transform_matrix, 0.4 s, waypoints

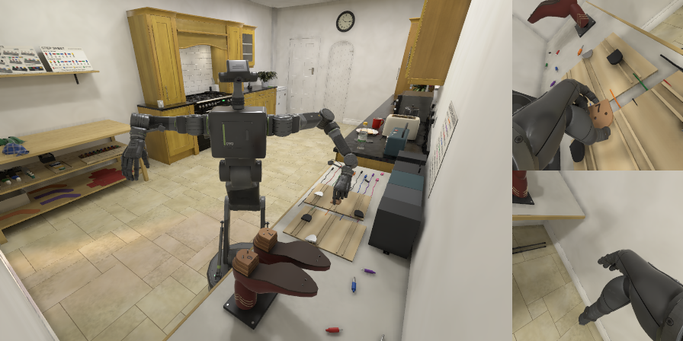R 297 -398 327, 0 0 -100, 100 1 0, 96, tips 15 -12 123, 21 106 124, 4 106 125, -13 107 122, -28 104 102. L 100 530 73, 1 -1 -100, -85 53 -1, 32, tips 15 -15 124, 15 -79 125, 6 -44 67, -10 -40 60, -21 -40 54. Base. Camera 1195 141 778, -90 -4 -44, -4 100 0
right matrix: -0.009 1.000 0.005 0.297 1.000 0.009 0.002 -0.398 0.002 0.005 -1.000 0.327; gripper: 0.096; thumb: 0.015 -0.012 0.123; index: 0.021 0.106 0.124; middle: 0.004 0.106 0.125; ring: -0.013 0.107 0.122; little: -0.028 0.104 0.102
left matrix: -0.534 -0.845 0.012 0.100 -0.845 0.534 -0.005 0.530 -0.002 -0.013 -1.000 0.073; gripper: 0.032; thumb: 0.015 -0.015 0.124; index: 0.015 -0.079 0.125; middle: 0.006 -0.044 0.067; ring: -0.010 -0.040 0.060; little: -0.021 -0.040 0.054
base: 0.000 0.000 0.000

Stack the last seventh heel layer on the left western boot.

right matrix: -0.009 1.000 0.004 0.298 1.000 0.008 0.002 -0.397 0.002 0.004 -1.000 0.327
left matrix: -0.495 -0.868 0.028 0.215 -0.869 0.495 -0.018 0.547 0.001 -0.033 -0.999 0.116; gripper: 0.017; thumb: 0.016 -0.024 0.124; index: 0.016 -0.071 0.125; middle: 0.006 -0.044 0.064; ring: -0.010 -0.041 0.057; little: -0.021 -0.040 0.052
